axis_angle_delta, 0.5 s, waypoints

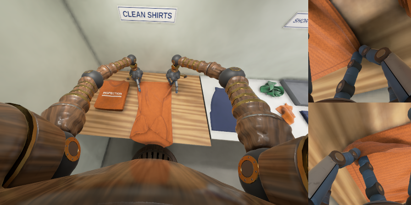R 813 -111 880, 2 0 -100, -44 90 -1, 0, tips 0 -11 182, 116 0 177, 1 6 182, -115 0 177. L 847 239 836, 2 -9 -100, -24 97 -9, 0, tips 0 12 182, 129 0 171, 0 -6 182, -116 0 177. Base. Head 5 60. Camera 107 7 1699, 49 4 -87, 9 -100 0

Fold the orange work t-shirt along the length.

right position: 1.8 -2.0 0.9; rotation: 0.04 -0.09 -1.00 14.6; thumb: 0.0 3.1 -2.1; index: 0.0 0.0 0.0; middle: -0.1 -4.3 -3.1
left position: 0.0 0.0 0.0; thumb: 0.0 -3.1 -2.0; index: 0.0 0.0 0.0; middle: 0.0 4.2 -2.9; ring: 0.0 0.0 0.0
base: 0.0 0.0 0.0
